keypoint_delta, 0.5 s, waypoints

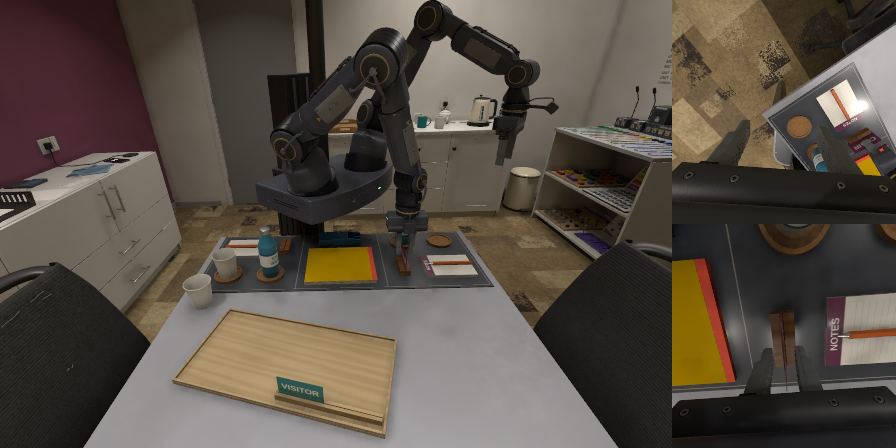R 189 509 801, 0 100 0, 100 0 1, 24. L 488 270 916, 0 100 0, -64 0 -77, 76. Base. Camera 581, -1 46 89, 100 3 0

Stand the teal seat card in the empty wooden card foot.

R469440453501500510498500487 L500500500500500500500500500 B500500500
